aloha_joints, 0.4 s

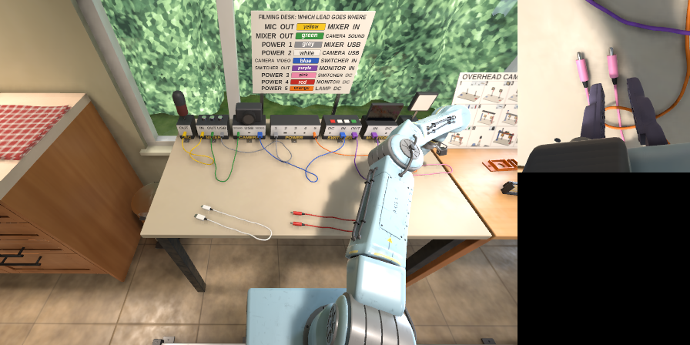R joints 19 80 -71 44 29 129 154, 612 -361 857, -6 33 -94, 98 19 0, 23. Torso joints 485. Base. Head 0 49. Camera 18 185 1470, 66 0 -75, 0 -100 0
[0.326, 1.393, -1.233, 0.763, 0.513, 2.247, 2.684, 0.32, 0.485, 0.000, 0.000, 0.000, 0.001, 0.852]

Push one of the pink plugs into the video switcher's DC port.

[0.258, 1.413, -1.336, 0.860, 0.626, 2.145, 2.696, 0.18, 0.484, 0.000, 0.000, 0.000, -0.001, 0.851]
